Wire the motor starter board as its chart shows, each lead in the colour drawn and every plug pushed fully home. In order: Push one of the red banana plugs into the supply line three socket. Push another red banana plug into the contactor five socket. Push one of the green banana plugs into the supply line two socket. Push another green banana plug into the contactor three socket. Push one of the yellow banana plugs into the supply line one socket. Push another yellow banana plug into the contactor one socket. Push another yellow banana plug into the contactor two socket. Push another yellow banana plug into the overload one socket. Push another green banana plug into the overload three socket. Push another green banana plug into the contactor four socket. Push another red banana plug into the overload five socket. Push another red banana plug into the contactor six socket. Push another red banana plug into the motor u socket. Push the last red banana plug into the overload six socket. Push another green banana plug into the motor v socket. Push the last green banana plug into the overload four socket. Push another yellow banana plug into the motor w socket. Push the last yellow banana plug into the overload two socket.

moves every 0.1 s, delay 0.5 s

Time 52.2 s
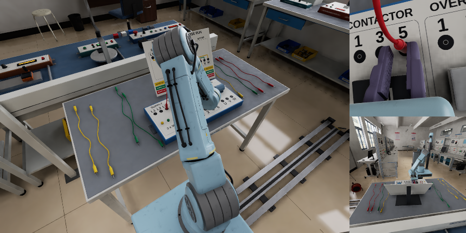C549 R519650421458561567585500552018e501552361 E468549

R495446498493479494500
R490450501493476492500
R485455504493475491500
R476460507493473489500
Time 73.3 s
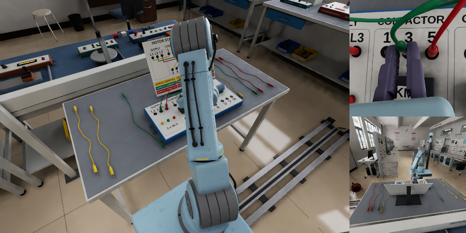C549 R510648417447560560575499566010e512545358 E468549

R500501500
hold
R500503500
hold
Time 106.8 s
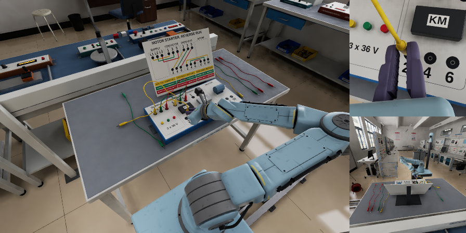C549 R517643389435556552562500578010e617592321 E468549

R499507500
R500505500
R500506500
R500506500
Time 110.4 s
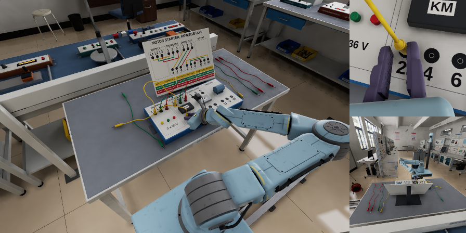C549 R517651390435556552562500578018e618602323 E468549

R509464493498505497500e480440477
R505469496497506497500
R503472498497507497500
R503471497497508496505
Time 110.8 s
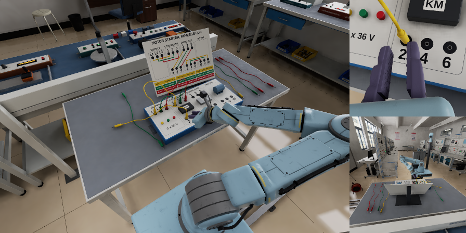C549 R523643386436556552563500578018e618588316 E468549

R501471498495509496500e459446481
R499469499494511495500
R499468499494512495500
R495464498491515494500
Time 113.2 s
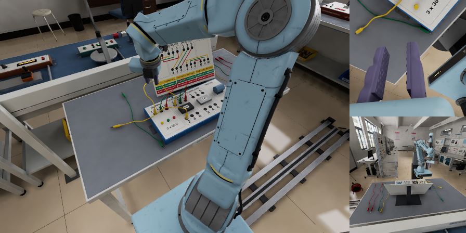C549 R481596382504598517597500475023e540520322 E468549

R467540501488523511500
R471543500489522511500
R474547500491521512500e501533532
R477551501493518511500
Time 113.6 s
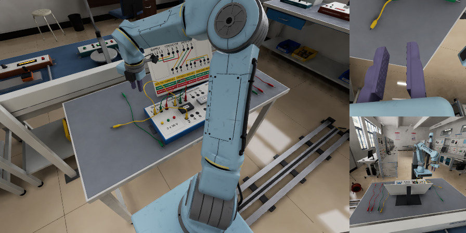C549 R464606383499600497585499448023e532529341 E468549

R480552501495515510500
R483551501497511507500
R488545501498507505500
R492537501
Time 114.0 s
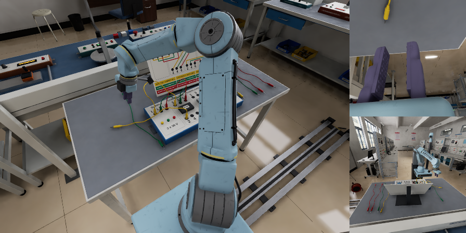C549 R450624383480597483563499422023e528542356 E468549

R495527501
R497513500501501501500
hold
hold
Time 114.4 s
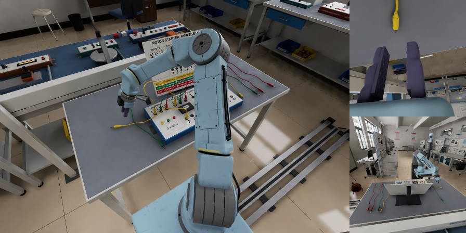C549 R442646383466592481546499411023e526556368 E468549

hold
R490503498498507506500
R480508495495515511500
R479512495495519514500
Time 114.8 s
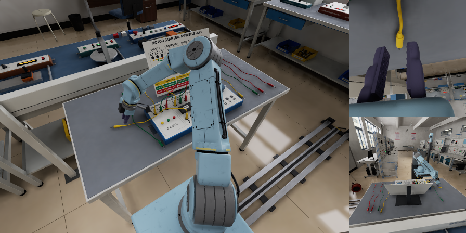C549 R440656383464591481544499410023e523563372 E468549

R481515495496518514500
R488515497498511509500
R493513499499505504476
R497508499500501501500
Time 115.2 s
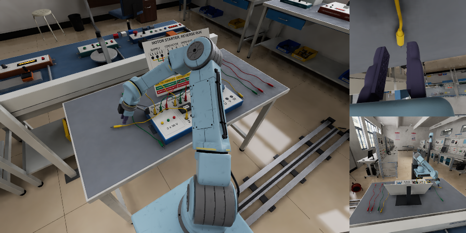C549 R437657382457589483538500407023e523564373 E468549

hold
hold
hold
hold
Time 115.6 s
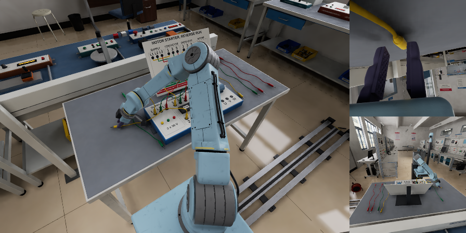C549 R430662381441580489518500402023e522569375 E468549

hold
hold
R502484501
R505467503500502499500
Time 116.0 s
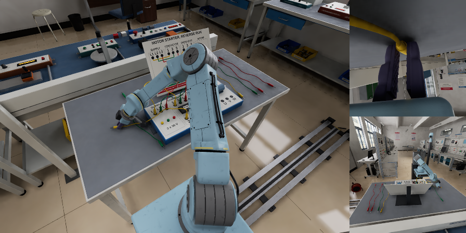C549 R430664380440580489517500402010e521570376 E468549

R510454505501507497500
R514448507500512495500
R517448508500519493500
R517454509500523491500
R516458509499526490500
R517462510497529489500
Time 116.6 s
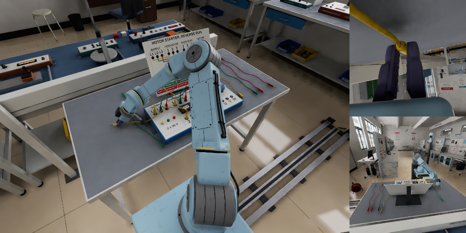C549 R431657381441580490516500401010e523565374 E468549

R517467510496530489500
R516470510495530489500e480478464
R517472510494530489500e484485473
R519473511493530490500
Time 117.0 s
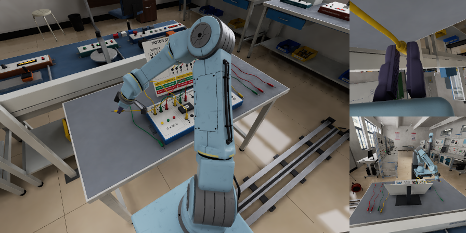C549 R438636385448585505490500400010e523542357 E468549

R520474512492530491500
R521476513491530492500
R523479514490530494500
R525480514489530495500
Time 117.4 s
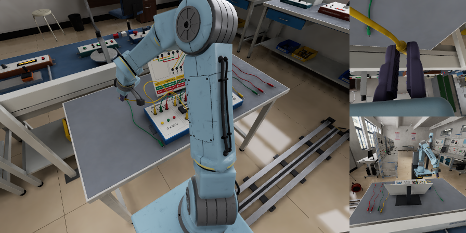C549 R444622388465592517454499411010e515527337 E468549

R527481515489530496500
R527484515489530497500
R529486516488530498500
R529487516488530500500
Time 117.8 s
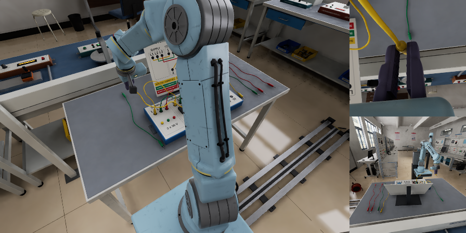C549 R454609393489598517416500446010e510524331 E468549

R531489516488530501500
R531491516488529502500
R531493516489529504500
R532494516490530505500
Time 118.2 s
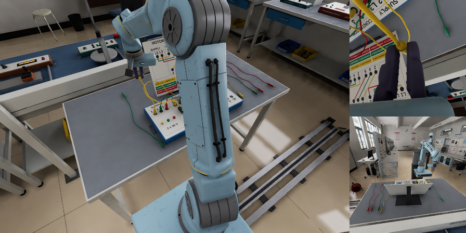C549 R465600399499600504401499489010e510525333 E468549

R533494516491530507500
R533495516491530508500
R533496516492530508500
R532498516493530509500e524505507
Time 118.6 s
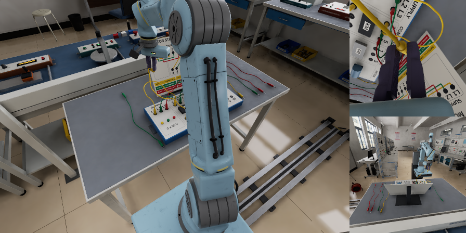C549 R478595406496599487406500533010e513529339 E468549

R533499516494530510500
R533499515495529510500
R532501514497530511500
R533505515498530511500
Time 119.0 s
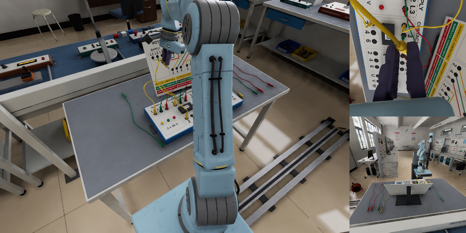C549 R492593413478595479430500571010e520532345 E468549

R532509514500530511500
R529513514501530511500
R525520511502530512500
R520528508503529511500
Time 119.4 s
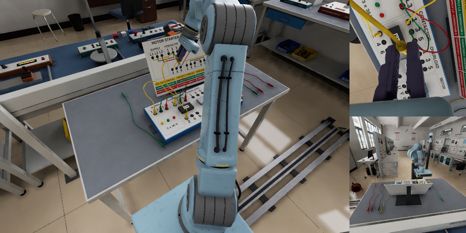C549 R506592420457589485468501595010e529533347 E468549

R514536506504529510500
R508541503505528509500e515499494
R505544501505524507500e525503496
R504544499505519505500e532509501
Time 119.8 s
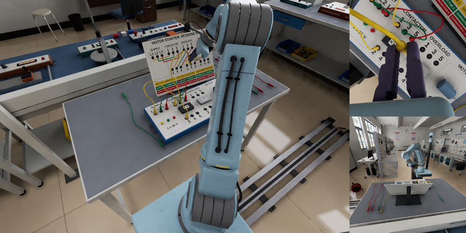C549 R520596426440580508513500599010e537532344 E468549

R502543499504515504500e535515505
R501547499503512503500e533521512
R500548499502507501500e526525518
R498542499501503500500
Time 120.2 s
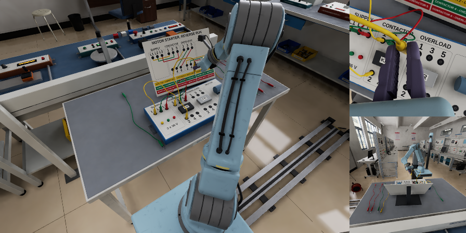C549 R527610429438568539554501584010e542531342 E468549

R499531499
R499516499
R500505500
R500500500
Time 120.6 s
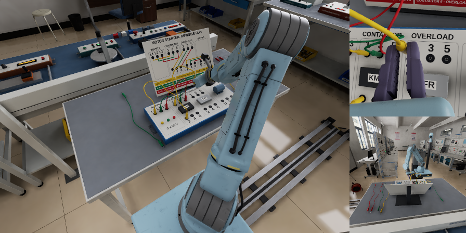C549 R528629429446561557573501568010e555537345 E468549

hold
hold
hold
hold
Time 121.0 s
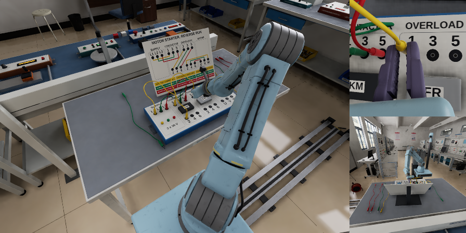C549 R528643429447561559575500566010e561546351 E468549

R501503499
R503506499
R503507500
R501506500
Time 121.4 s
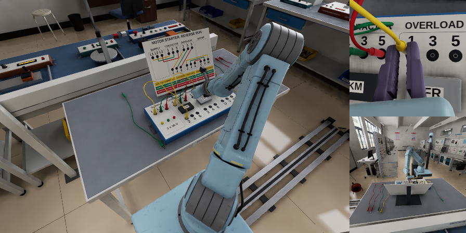C549 R528643429447561559575500567010e561546351 E468549

R500505500
R500506500
R500508500
R500510500
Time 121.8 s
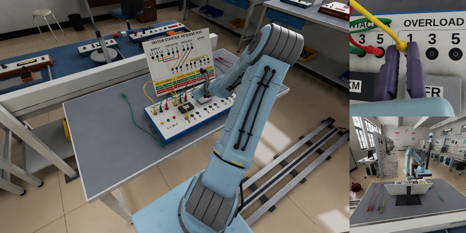C549 R529645428447561559575500567010e561546351 E468549

R500511500
R500512500
R500511499
hold
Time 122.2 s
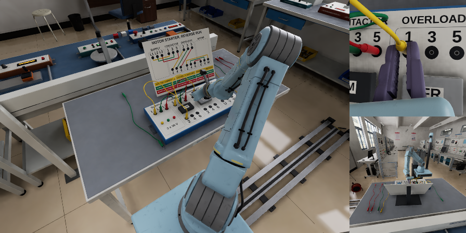C549 R529647428447561559575500567010e562548353 E468549

R500504500
R500501500
hold
R500503500
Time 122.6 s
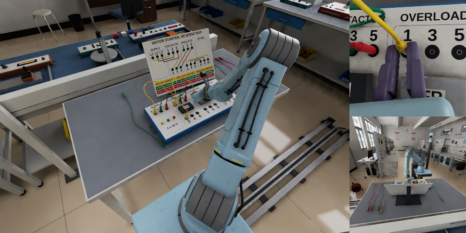C549 R529650429447560560575500567010e563550355 E468549

R500503500500500500500
hold
hold
R500503500499500500510
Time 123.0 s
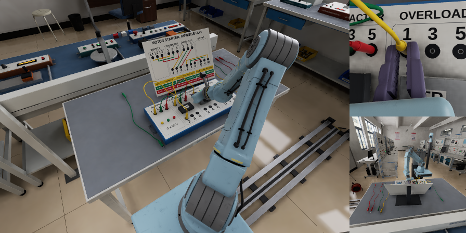C549 R529651428447560559575500567010e563551355 E468549

R500503500499500500508
hold
hold
hold
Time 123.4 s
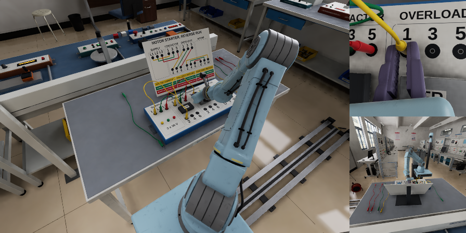C549 R529651429447560560575500567010e563551355 E468549

R501499499
R504497498
R509488493
R512477488500500499500
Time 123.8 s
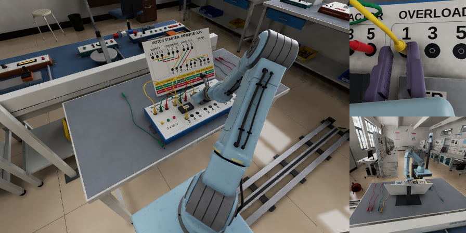C549 R529651428447560559575501567018e563551355 E468549

R514462485500498499500
R513451485499495498500
R509448489497491497500e475466473
R504449493496488496505e465472482
R498448496495483495500e461477487
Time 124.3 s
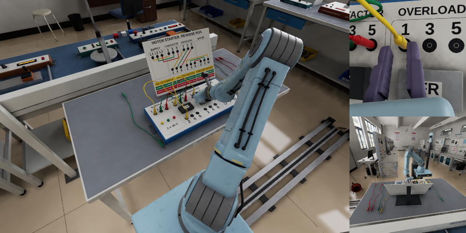C549 R531648426447561559575500567018e563550353 E468549

R493446496494479493500e462484493
R485448495494475490500e469489494
R476455492495473489500e478493496
R468466489495473489500
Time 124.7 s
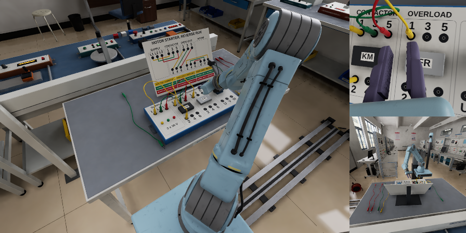C549 R536627421444564553568500573018e558536341 E468549

R461474487496472488500
R456481484498471487500
R454487481500471487500
R453491481501472488500
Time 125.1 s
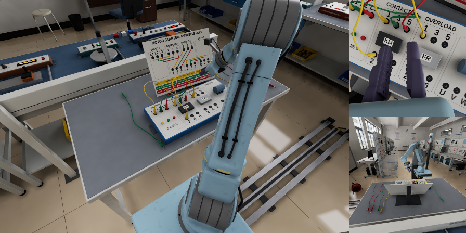C549 R532605418439574528541499591022e543528336 E468549

R452494482502472488500
R452497483503471488500
R452500483504471488500
R451502485506472489500
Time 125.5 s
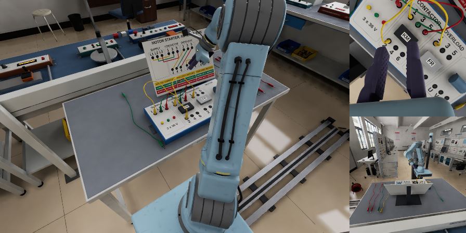C549 R515595412448585501501500600023e534526335 E468549

R452504488507473490500
R451506491508472491500
R450509495509472491500
R452512500510473492500
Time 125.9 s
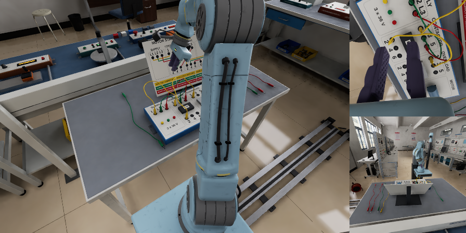C549 R495593404468594486459500591023e524524333 E468549

R454514505510473494500
R455518511511472495500e477515515
R458521516512472496500
R463524520512473498500
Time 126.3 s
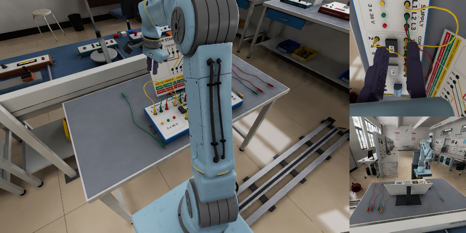C549 R473595400488598487425500566023e514525333 E468549

R466527522513473499500
R470531524513472500500
R474532524512472501500
R477537526512473503500
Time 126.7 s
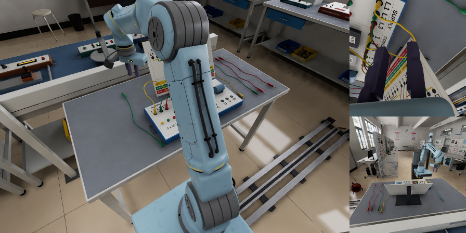C549 R454601403500600501405500530023e502530338 E468549

R479542526512475504500
R482547526511477504500
R485550525508481505500
R488552522506486504500
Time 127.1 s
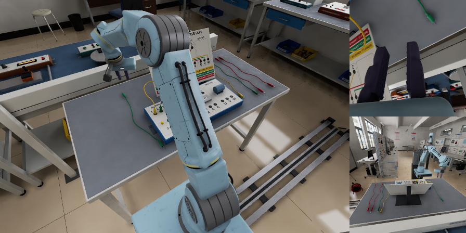C549 R439613412498598519401500488023e494538345 E468549

R491550519504491503500
R494544514503495502500e497531520
R498535510e498524515
R500521506500500501500e497514507
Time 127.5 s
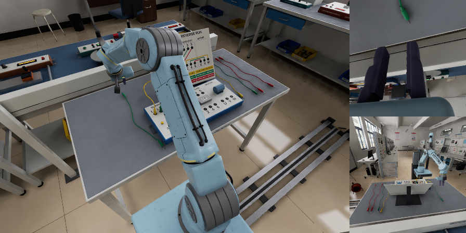C549 R430632423484594531412501453023e491548354 E468549

Re498506503
hold
hold
hold
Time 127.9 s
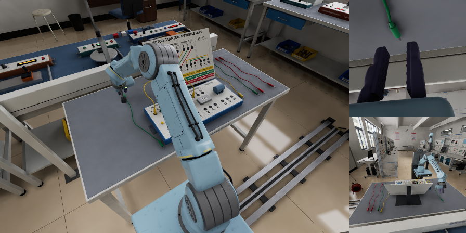C549 R426652430477592533419500442023e489562364 E468549

hold
R498505510506500504500
R496510519511501507500
R495515520513501509500
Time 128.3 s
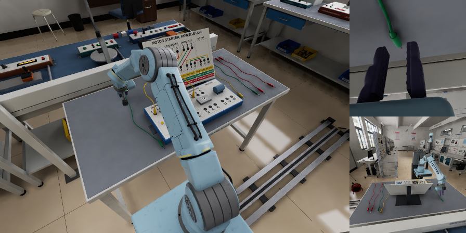C549 R426656431476592533419500442023e488566366 E468549

R496516517512501509500
R497515511507500505500
R498512505
R500507502
hold
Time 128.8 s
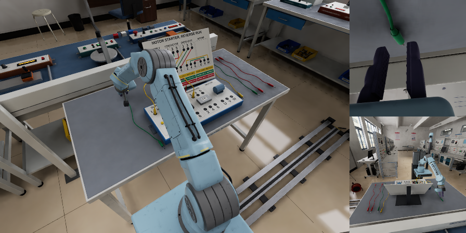C549 R425659436471586542418500443023e487568366 E468549

hold
R500500500500500500476
hold
hold
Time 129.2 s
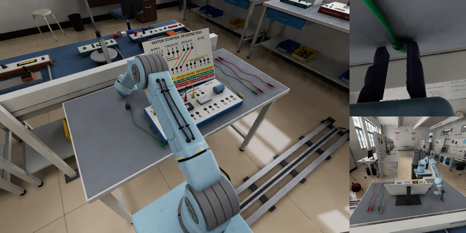C549 R424664440466580549418500442023e482571366 E468549

hold
hold
hold
hold
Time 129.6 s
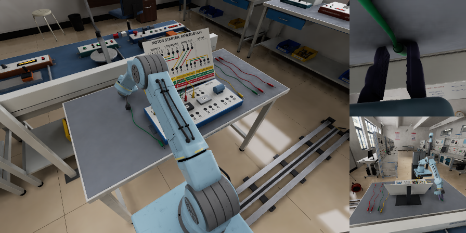C549 R424665440466580549418500443020e481572366 E468549

hold
R501486497
R504470492
R509458484499501499500
